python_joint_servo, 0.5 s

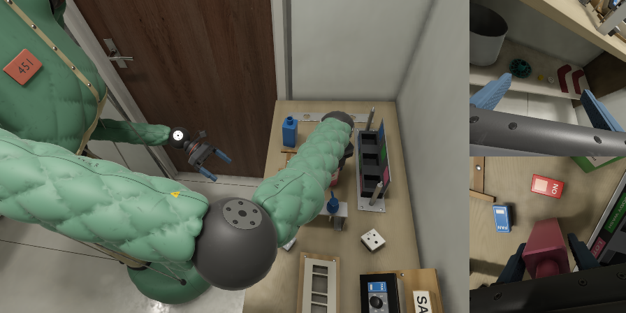R joints 75 15 -112 78 80 -62 -46, 786 43 871, 0 -1 -100, 92 40 0, 62. L joints -39 -4 1 113 63 -30 123, 397 130 756, 79 -43 -44, -31 -89 33, 110. Torso joints 919. Base. Camera 666 -476 1693, -19 57 -80, 98 9 -17
right.servo_j([1.316, 0.261, -1.955, 1.356, 1.394, -1.090, -0.794])
right.gripper.move(0.062)
left.servo_j([-0.678, -0.073, 0.010, 1.966, 1.105, -0.530, 2.154])
left.gripper.move(0.110)
torso.move(0.919)
base.move(0.000, 0.000, 0.000)

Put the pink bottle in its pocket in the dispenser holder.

right.servo_j([1.316, 0.262, -1.954, 1.358, 1.393, -1.091, -0.785])
right.gripper.move(0.040)
